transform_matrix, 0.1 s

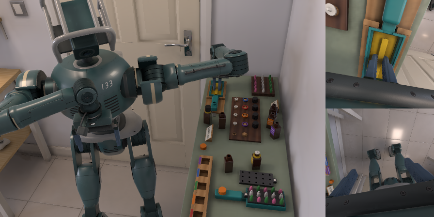R 288 19 242, 0 0 -100, 0 -100 0, 110. L -241 547 27, -1 0 -100, -33 -94 0, 13. Base. Camera 1060 186 952, -79 5 -61, 12 99 -7
right matrix: 1.000 0.000 0.000 0.288 0.000 -1.000 0.001 0.019 0.000 -0.001 -1.000 0.242; gripper: 0.110
left matrix: 0.945 -0.327 -0.011 -0.241 -0.327 -0.945 0.003 0.547 -0.011 0.001 -1.000 0.027; gripper: 0.013
base: 0.000 0.000 0.000

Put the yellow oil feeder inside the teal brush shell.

right matrix: 1.000 0.000 0.000 0.288 0.000 -1.000 0.000 0.020 0.000 0.000 -1.000 0.242
left matrix: 0.945 -0.327 -0.011 -0.241 -0.327 -0.945 0.003 0.547 -0.012 0.001 -1.000 0.025; gripper: 0.026
